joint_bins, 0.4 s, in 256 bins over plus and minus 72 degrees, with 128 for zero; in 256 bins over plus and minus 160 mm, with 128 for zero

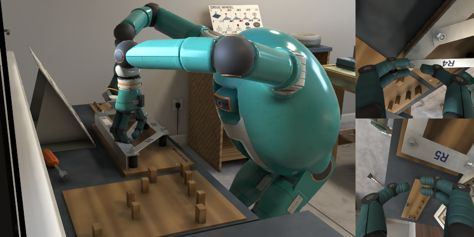R joints 133 95 -97 128 105 -81 37, 411 -273 80, 1 0 -100, 93 36 1, 19, tips 0 -19 129, 12 17 131, -12 18 131. L joints 127 66 -88 102 -75 83 -79, 517 155 79, 0 0 -100, -77 -63 0, 20, tips 0 19 129, 12 -18 130, -12 -17 131. Torso joints 355. Base. Camera 830 1262 504, -36 -88 -30, -93 37 1

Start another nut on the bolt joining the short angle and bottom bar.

114 144 126 114 121 133 29 37 128 128 128 128 128 128 128 128 128 132 126 124 127 130 125 196 39 128 128 128 128 128 128 128 128 128 128 128 128 128
